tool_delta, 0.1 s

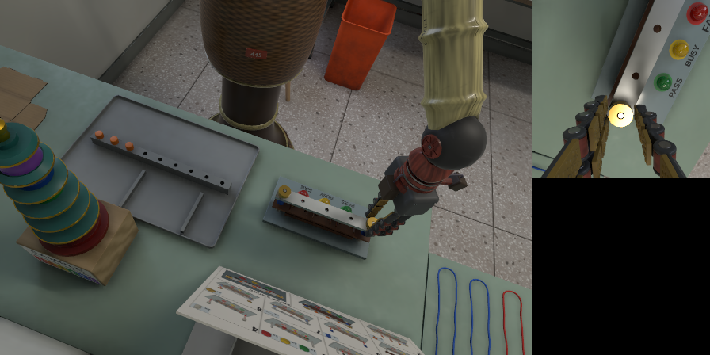R 314 635 308, 0 100 1, -11 -1 99, 30. Base. Camera 743, 11 84 53, 99 -13 0

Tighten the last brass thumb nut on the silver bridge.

R500500500500500500471 B500500500
